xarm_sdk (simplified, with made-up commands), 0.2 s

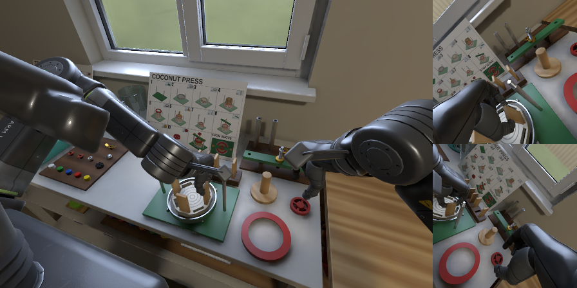R 415 -285 958, 0 0 -100, 90 44 0, 21, tips 15 22 124, 15 72 125, 6 43 74, -10 40 66, -21 39 60. L 425 -56 851, 0 -1 -100, -100 -1 0, 18, tips 15 -23 124, 15 -67 125, 7 -45 62, -10 -43 55, -22 -42 51. Base. Camera 112 -221 1288, 71 29 -64, 35 -94 -4
right.set_servo_cartesian([415.5, -285.3, 957.9, 179.9, -0.2, 115.8])
right.set_gripper_position(185)
right.move_thumb(15.2, 21.8, 124.5)
right.move_index(15.0, 71.9, 125.5)
right.move_middle(6.1, 43.5, 74.1)
right.move_ring(-9.9, 40.0, 66.3)
right.move_little(-21.5, 39.2, 59.7)
left.set_servo_cartesian([424.8, -55.9, 851.1, -179.8, -0.3, -89.2])
left.set_gripper_position(156)
left.move_thumb(15.1, -23.4, 124.1)
left.move_index(15.1, -66.8, 125.1)
left.move_middle(6.8, -45.1, 62.3)
left.move_ring(-10.1, -43.3, 55.5)
left.move_little(-21.9, -41.6, 51.1)
base.move(0.0, 0.0, 0.0)

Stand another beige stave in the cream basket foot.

right.set_servo_cartesian([415.4, -285.2, 958.1, 179.9, -0.1, 115.8])
right.set_gripper_position(190)
right.move_thumb(15.3, 21.0, 124.9)
right.move_index(14.9, 71.8, 125.9)
right.move_middle(6.0, 44.0, 74.2)
right.move_ring(-9.9, 40.1, 65.4)
right.move_little(-21.1, 39.2, 59.0)
left.set_servo_cartesian([425.7, -55.9, 862.9, -179.7, -0.3, -89.2])
left.set_gripper_position(170)
left.move_thumb(15.1, -21.4, 124.1)
left.move_index(15.1, -67.8, 125.1)
left.move_middle(6.9, -45.1, 62.2)
left.move_ring(-10.2, -43.6, 55.2)
left.move_little(-21.2, -40.8, 51.3)
